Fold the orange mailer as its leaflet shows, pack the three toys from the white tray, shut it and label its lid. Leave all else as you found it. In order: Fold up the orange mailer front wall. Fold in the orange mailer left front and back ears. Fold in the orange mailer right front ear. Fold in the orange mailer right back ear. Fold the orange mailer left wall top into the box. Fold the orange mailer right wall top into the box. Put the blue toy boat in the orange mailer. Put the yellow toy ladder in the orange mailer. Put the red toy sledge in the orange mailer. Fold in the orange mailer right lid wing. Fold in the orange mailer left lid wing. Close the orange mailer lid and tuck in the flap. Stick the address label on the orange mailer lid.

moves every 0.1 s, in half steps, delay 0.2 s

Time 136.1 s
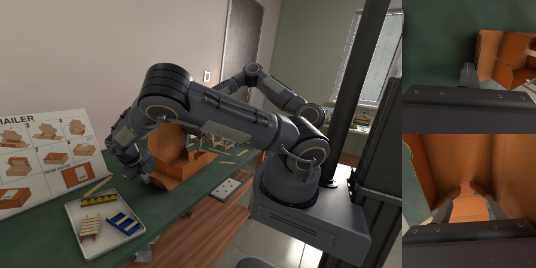C518 R497594489498600502414498551065e564496505 L457603420526586544544449574000e485508346

L505478509511500493500
L513486521504500498500
L515492526494500503500
L517502526491500505500
L515508522491500507500
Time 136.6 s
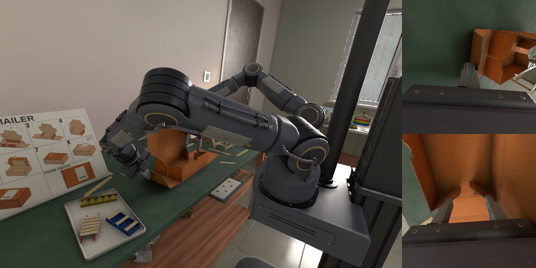C518 R497594489498600502414498551065e564496505 L458599422530581551541441570000e485510343

L510508515493500505500
hold
hold
hold
L502516498496500502500
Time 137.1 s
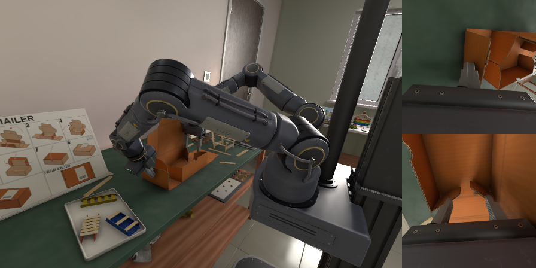C518 R497594489498600502414498551065e564496505 L460600426527585546543447573000e485507348

L502524498493500505521
L507500507493500505500
L512470517493500505540e508472515
L515456522497498506540
L517458528503496510540
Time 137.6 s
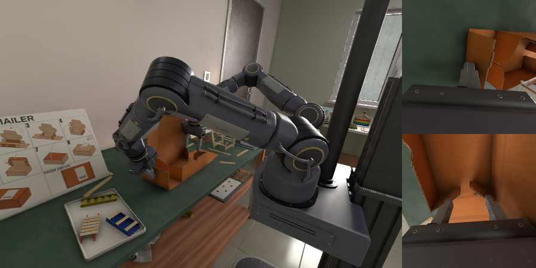C518 R497594489498600502414498551065e564496505 L461601426525587542545451575000e485506350

L520466536507494511531
L525478539505494509500
L528486547503496506500
L530494551500498504500
L530500551495498507500
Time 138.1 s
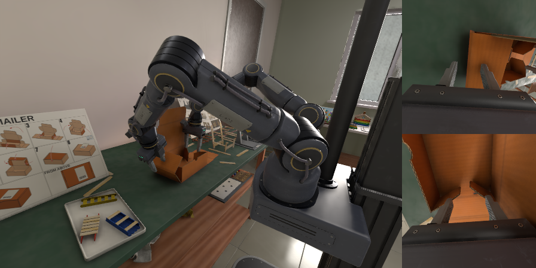C518 R497594489498600501414498551065e564496505 L466592435516588545545453576047e489496352

L528502545491498511500
L517502528493498509500
hold
L502500500
hold
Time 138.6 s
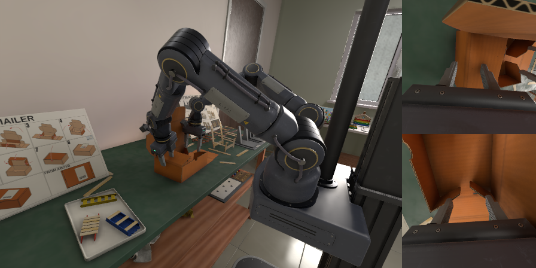C518 R497594489498600501414497551066e564496505 L472592446509591541546459579047e491490364

hold
R507518495498498496508
hold
hold
hold
L500500500500500502500
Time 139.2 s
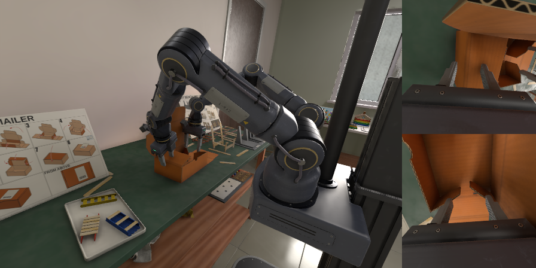C518 R497594489498600502414497551070e564496505 L472592446509590542546459579047e491490364

hold
hold
hold
L505518505490496519495
L509530511482490538493
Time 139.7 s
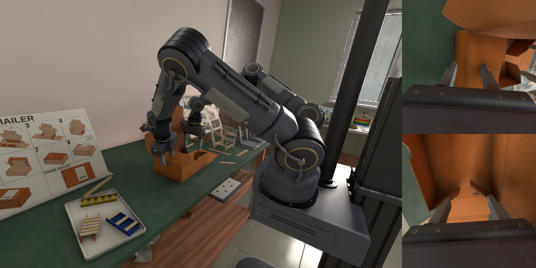C518 R497594489498600501414498551073e564496505 L472592445509590542547459578047e491490364

L509530511483492542500e559444620
L505526507488494536500e563462619
L504528503492496531500e581472639
L506528501491496529496
R508520499 L504528500491498527500
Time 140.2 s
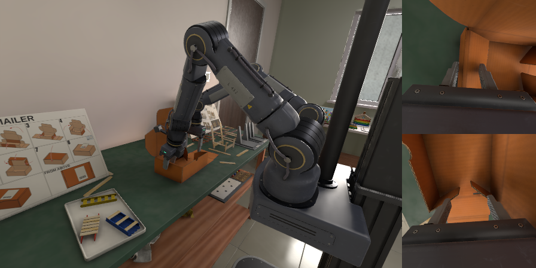C518 R497594489498600501414498551073e564496505 L473599447479592531550483585040e503480387

L500524498491500527488
L495518495490500521500e600544615
L496514497490500515500e569538572
L490512487489500509500e533528538
L487512479487500508500e517520524
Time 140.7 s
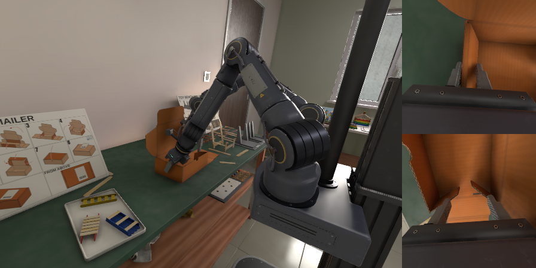C518 R497594489498600501414498551073e564496505 L474604447458587525552501586026e532482425

L485510472487498508500e510518519
L486510469487496508500
R510520503500500496500 L489512473487496506500
hold
hold
